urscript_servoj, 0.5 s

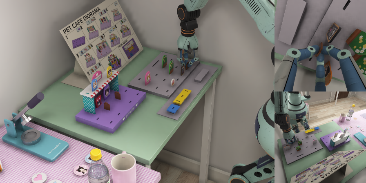R joints 34 39 99 9 35 -32, 400 -296 26, 0 0 -100, 99 -17 0, 0, tips 0 -11 146, 5 4 145, -5 4 146. Torso joints 240. Base. Camera 16 1254 981, 31 -76 -57, -93 -35 -4
servoj([0.5989, 0.6735, 1.7268, 0.1603, 0.6136, -0.5584])
rq_move(255)
set_thumb([0.000, -0.011, 0.146])
set_index([0.005, 0.004, 0.145])
set_middle([-0.005, 0.004, 0.146])
set_torso([0.240])
set_base([0.000, 0.000, 0.0000])

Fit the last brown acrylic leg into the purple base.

servoj([0.5834, 0.5756, 1.7852, 0.1488, 0.6505, -0.5303])
rq_move(216)
set_thumb([0.000, 0.011, 0.132])
set_index([-0.019, -0.012, 0.124])
set_middle([0.019, -0.011, 0.124])
